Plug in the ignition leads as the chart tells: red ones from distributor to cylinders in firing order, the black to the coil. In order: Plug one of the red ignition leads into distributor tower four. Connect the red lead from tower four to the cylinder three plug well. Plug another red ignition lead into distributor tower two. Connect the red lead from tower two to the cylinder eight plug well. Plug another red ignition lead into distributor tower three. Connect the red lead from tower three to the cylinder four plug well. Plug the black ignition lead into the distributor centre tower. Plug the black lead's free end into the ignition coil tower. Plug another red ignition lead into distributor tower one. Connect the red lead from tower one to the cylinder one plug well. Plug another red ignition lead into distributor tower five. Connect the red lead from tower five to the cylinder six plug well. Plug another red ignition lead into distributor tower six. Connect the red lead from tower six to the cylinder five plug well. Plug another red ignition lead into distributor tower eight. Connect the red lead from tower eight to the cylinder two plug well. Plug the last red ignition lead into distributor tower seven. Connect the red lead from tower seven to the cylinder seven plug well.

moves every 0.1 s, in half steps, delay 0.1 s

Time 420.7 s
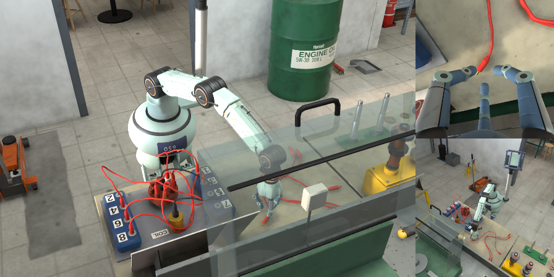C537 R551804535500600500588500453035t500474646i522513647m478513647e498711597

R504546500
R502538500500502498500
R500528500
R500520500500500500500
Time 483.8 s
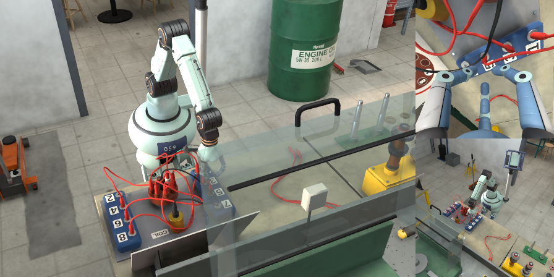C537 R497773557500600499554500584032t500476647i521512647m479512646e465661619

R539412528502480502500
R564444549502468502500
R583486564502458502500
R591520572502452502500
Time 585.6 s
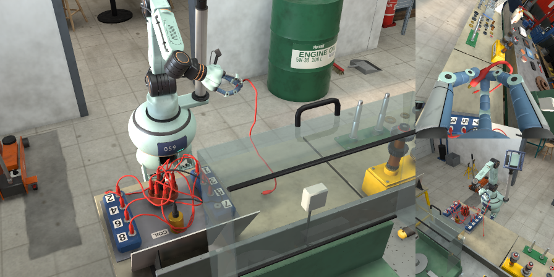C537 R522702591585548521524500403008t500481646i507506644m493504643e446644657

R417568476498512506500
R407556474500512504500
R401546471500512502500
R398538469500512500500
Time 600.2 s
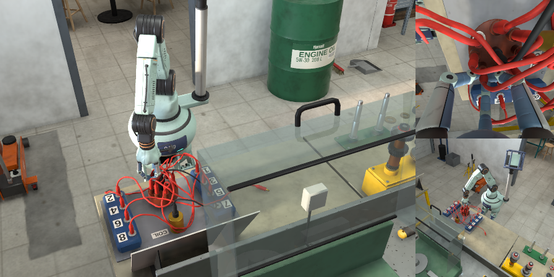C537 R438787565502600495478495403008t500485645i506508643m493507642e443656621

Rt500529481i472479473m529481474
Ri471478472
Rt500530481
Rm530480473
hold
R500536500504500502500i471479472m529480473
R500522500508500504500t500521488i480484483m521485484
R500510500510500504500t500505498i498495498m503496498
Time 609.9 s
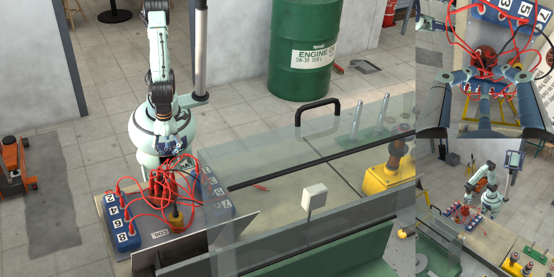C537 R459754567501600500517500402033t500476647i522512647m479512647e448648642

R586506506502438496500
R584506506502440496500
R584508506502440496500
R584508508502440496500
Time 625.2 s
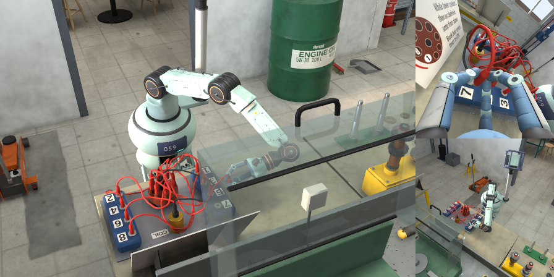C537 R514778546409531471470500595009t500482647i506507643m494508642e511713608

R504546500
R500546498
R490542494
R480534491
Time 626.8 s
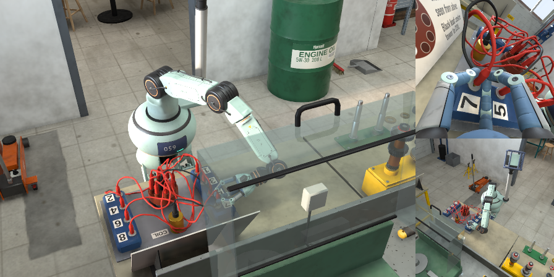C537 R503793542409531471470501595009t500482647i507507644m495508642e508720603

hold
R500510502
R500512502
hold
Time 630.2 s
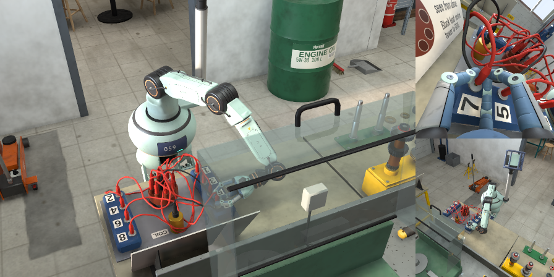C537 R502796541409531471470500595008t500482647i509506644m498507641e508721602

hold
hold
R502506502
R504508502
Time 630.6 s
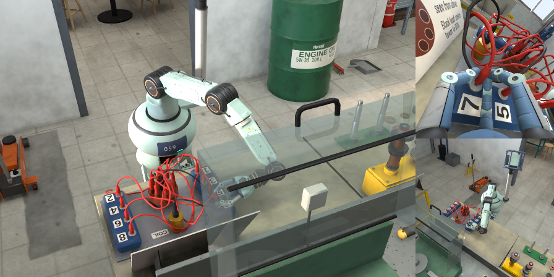C537 R502796541409531471470500595008t500482647i509506644m498507641e508721602

R506510504
R506512504
R502512504
R498510504
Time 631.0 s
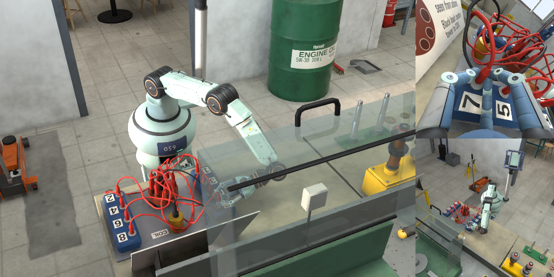C537 R503796542409530471470501595008t500482647i510506644m499507640e508722603

R496508502
R498506498
R502504498
R504504498
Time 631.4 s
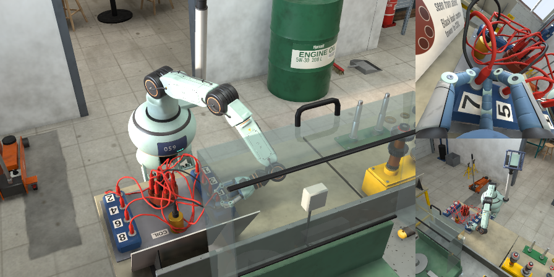C537 R502797542409531471470501595008t500482647i509506644m498507641e508722603

R504504500
R502504502
hold
hold
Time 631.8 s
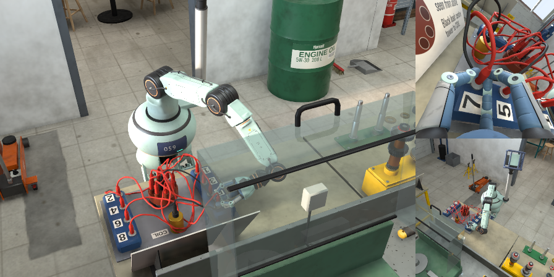C537 R503797542409531471470500595008t500482647i509506645m498507641e508722603

R500504502
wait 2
Rt500512495i492495495m502495498
Rt500504498i497498498m501498499
Rt500499500i501501500m499500500
R502502502502500498500t500497500i503502500m497501501
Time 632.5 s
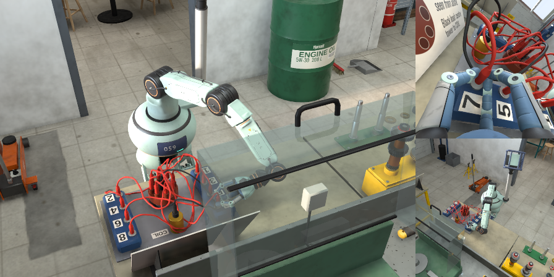C537 R503797542409531471470501595009t500482647i510506645m498508641e508722603

R502502500504500494500t500495500i504502500m495502501
R500502500504500492500t500494499i507504501m486504504
R500498500503502486500i507504501m481506505
R500498500505502478500t500499499i506503501m479507506
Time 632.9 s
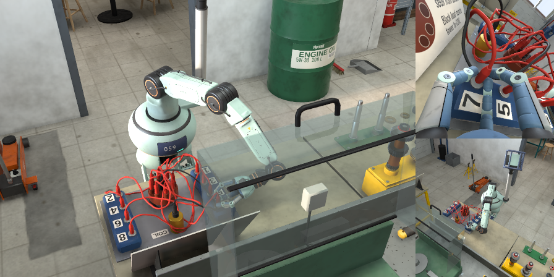C537 R503797542411535472470500595017t500477647i514509645m496509641e508720603

R500496498509504472500t500501500i504502501m480505505
R500496498511506469500m483503503
R498496498509506468500m485501503
R498496498508506466500m488500502
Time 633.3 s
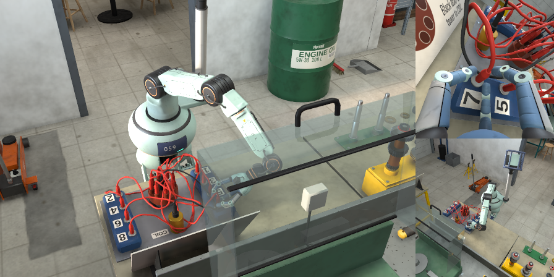C537 R503797542419553477473500596033t500476646i520512646m479515646e504710602

R498496498508508466500m491499502
R496494498508510466500m495499501
R496494498506512466500m498498501
R498494496507512468500m505498499
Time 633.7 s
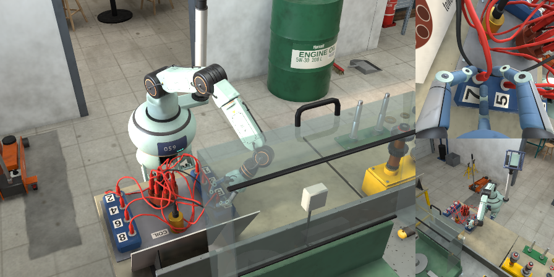C537 R503796542434574486478500598038t500476647i520512647m469514648e496698601

R498496498507512468500m509499499
R496496498504512466500m509499498
R496496498504514466500
R496496498505516468500
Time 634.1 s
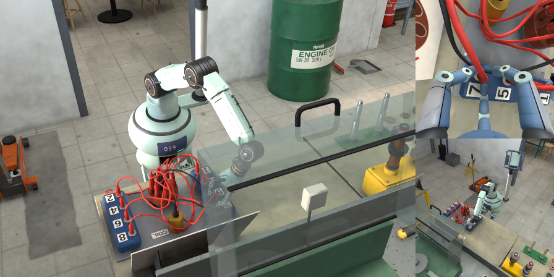C537 R503796541454589494488500599034t500476647i520512647m476513647e488690601

R496496498503516468500m502500500
R496498498501516468500
R496498500499516470500
R496498500499516472500
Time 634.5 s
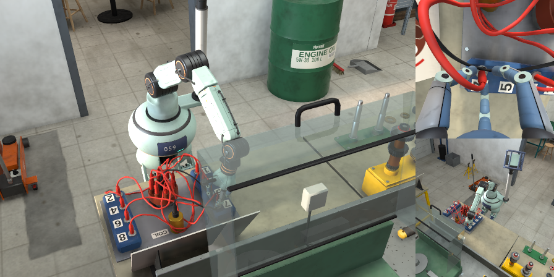C537 R503795541477597500500500600032t500476647i520512647m479512647e480683601

R496498500499514476500
R498498500499512480500
R498498500499508486500
R498500500500506490500
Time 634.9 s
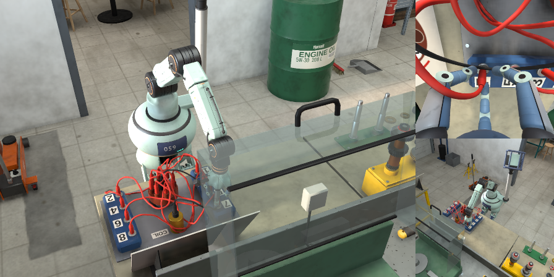C537 R503795541495600500511500599032t500476647i520512647m479512647e474679601

R500500500500504494500
hold
hold
hold
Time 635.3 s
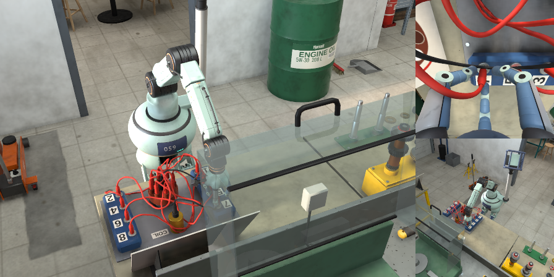C537 R503795541500600500514500599032t500476647i520512647m479512647e472678602

hold
R504500500t500510500i496497500m504497500
R508500498
R508502498t500505500i496497500m505497500
Ri495497500m505497500
Ri495498500m505497500
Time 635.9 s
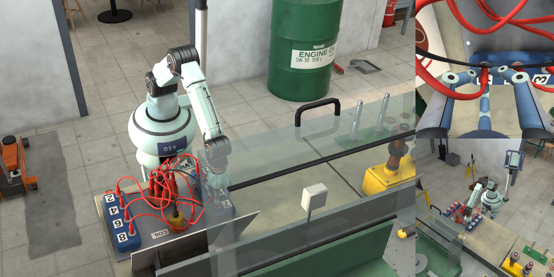C537 R504795541500600500514500599021t500484647i517510647m483510647e473678601

Rt500505498i496498498m504498498
Rt500513494i488493492m513493492
Rt500516493i485491490m515491490
Rt500510496i491495495m507496496
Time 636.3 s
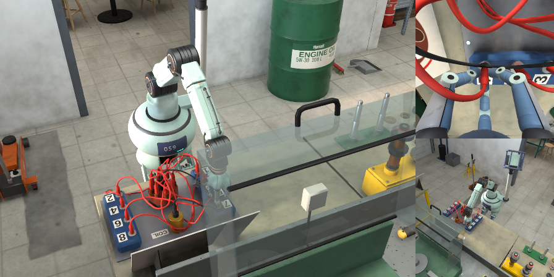C537 R504795541500600500514500599013t500485646i513508646m489506645e473678601

Rt500511495i488493493m509495495
Rt500513494i486491492m511493493
Rt500514493i485490491m512493492
R500498502t500513494i486491492m512493493
Rm511493493
Rt500514493i485490490m513492492
R500498502500500498500t500516492i483489489m515491491
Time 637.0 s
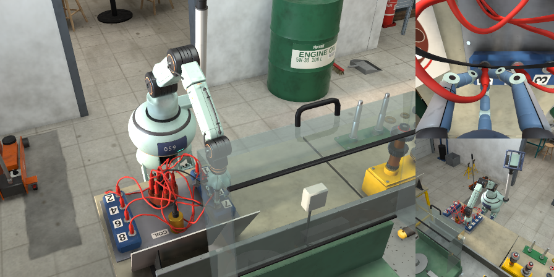C537 R504795541500600500514500599010t500486646i512508646m490506644e473678601

R496500502498500490500
R494502502495500486500t500515492m514491491
R494506502t500513494i486491492m511493493
R498512502t500511495i489492493m509494494
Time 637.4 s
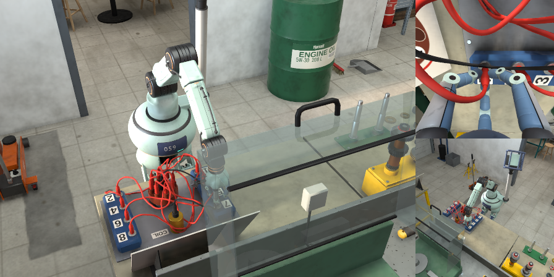C537 R503795541505600498514502599010t500487646i512508645m491506644e471677602

R500518500500500500500t500512495i487491493m510494494
R500524502t500513494i486491492m511493493
R500530502t500514493i485490491m512492492
R500534502
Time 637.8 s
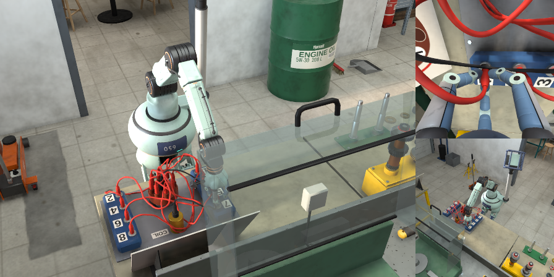C537 R503796541507600496514503599010t500487646i512509645m490506644e471677602

R500536502t500514493i485489491m514492492
R500532504t500517491i483487489m516491490
Rt500519490i480486487m519489488
Rt500520489i479485486m520489487
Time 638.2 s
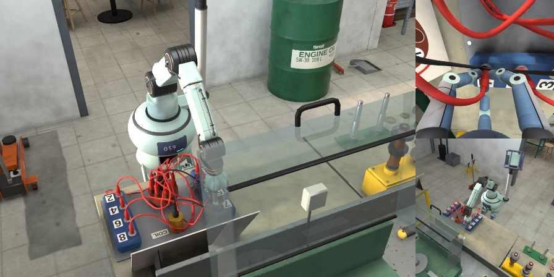C537 R503797540507600496514503599009t500487645i510509644m490505643e471678601

Rt500521488i478485485m521489486
hold
R500530504m521488486
Rt500521488i478484484m522488486
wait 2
R500520504t500522487i477483483m523487484
R500512504
R500504504
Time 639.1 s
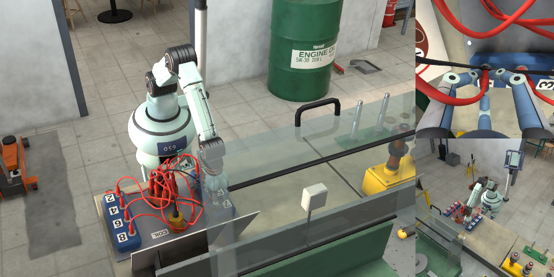C537 R503797540507600496514503599009t500487645i510509644m490505643e471678601

R500498504502500500500m522488484
R500494504t500522487i477484483m522488484
R500492504t500521488i478484484m521488485
Rt500521489i479485485m520489486
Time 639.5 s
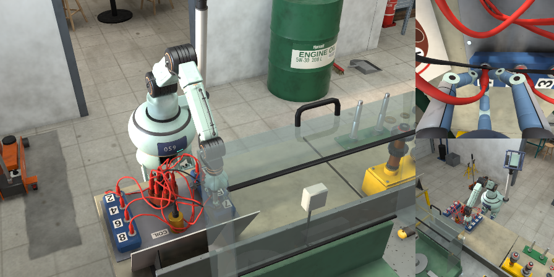C537 R503797540507600497514502599009t500487646i510509645m490505644e471677602

Rt500520489i480486485m519489487
Rt500519490i481487487m518490488
Rt500517491i483488488m516491490
Rt500516492i484489490m515492491
Rt500515493i486489491m513493492
Rt500514493i487490492m512494493
Rt500513493i488491492m511495493
R500496502t500513494i489492493m510495494
R500498500502500508500t500507496i493494496m505498497
R502500500505500514500t500498498i502499499m496503500
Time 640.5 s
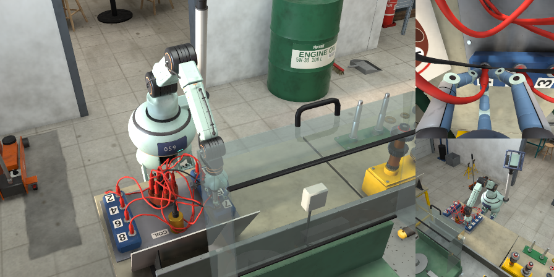C537 R503797541507600497514502599010t500486647i511508646m490505645e471677602

R502500502504500510500t500491500i509503501m490506502
Rt500490500i510504501m489507502
Rt500492501m492505502
Rt500497501
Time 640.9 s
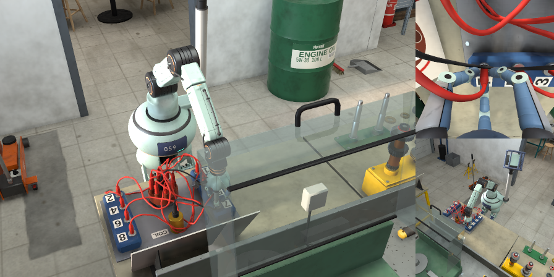C537 R503797541500600500514500599025t500479646i517510646m483509646e473679601

R500494500i501500500
R500484500t500501500
R500464500
R500442500
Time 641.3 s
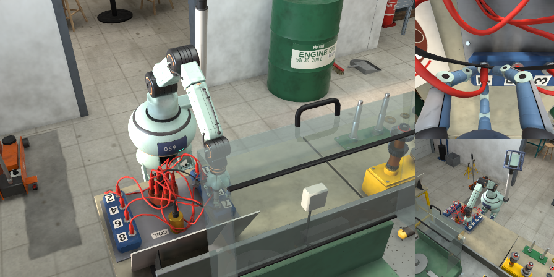C537 R503795541500600500514500599033t500475647i521512647m479512647e473678602

R500410500
R500384500
R504372508
R509376520502496502500
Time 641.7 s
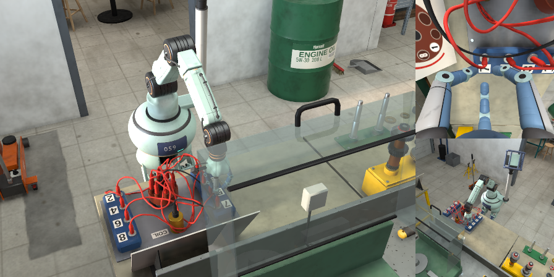C537 R503776541500600499514501599032t500476647i521512647m479512647e469670608

R520384539502492502500
R529398563500490500500
R538418584500488500500
R545436598502484500500
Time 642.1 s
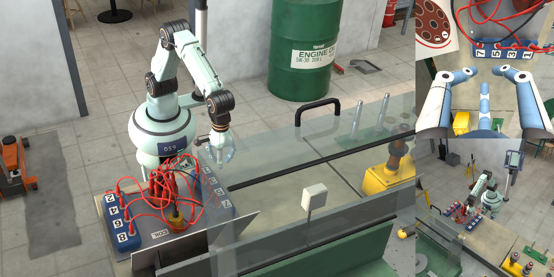C537 R507750549500600499508501600032t500476647i521512647m479512647e466660621

R551452606502482500500
R551464610502482500500
R549476604502484500500
R544488594502486500500
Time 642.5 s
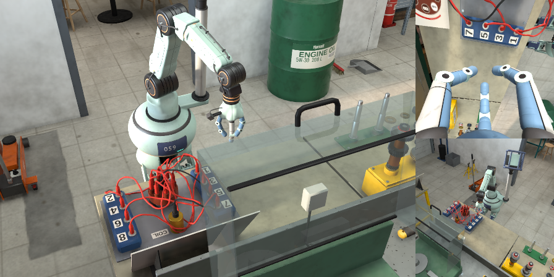C537 R518738572500600499496501600032t500476647i521512647m479512647e463652636

R535496572502488500500
R524500551502492500500
R513500527502496500500
hold
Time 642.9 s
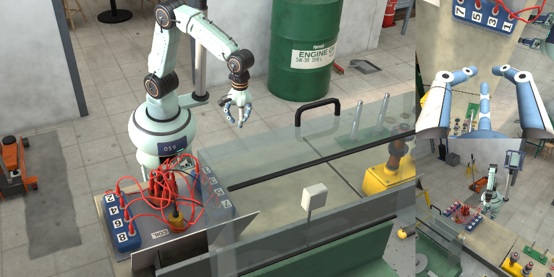C537 R525736589500600499487501599032t500476647i521512647m479512647e462649643

hold
hold
hold
hold
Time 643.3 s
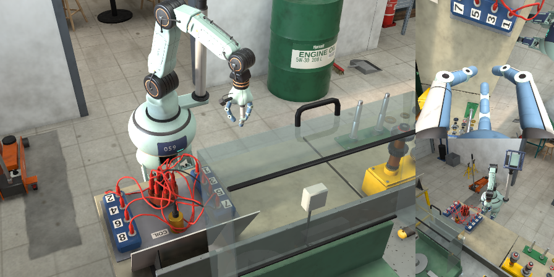C537 R526736590500600500486500599032t500476647i521512647m479512647e462649643

hold
hold
hold
hold
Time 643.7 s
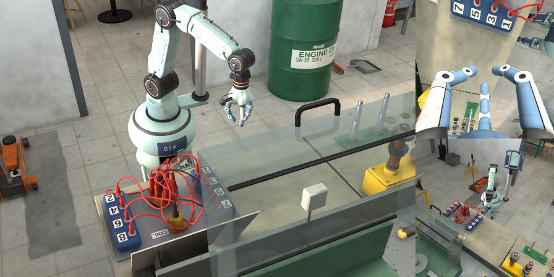C537 R526737590500600500486500599032t500476647i521512647m479512647e462649643

hold
hold
hold
hold
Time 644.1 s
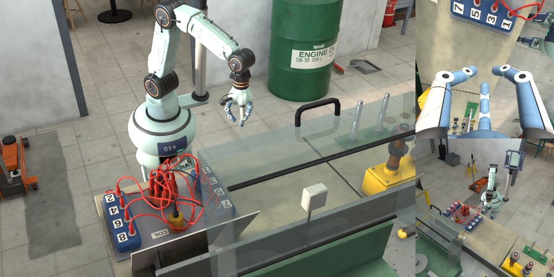C537 R526737590500600500486500599032t500476647i521512647m479512647e462649643

done
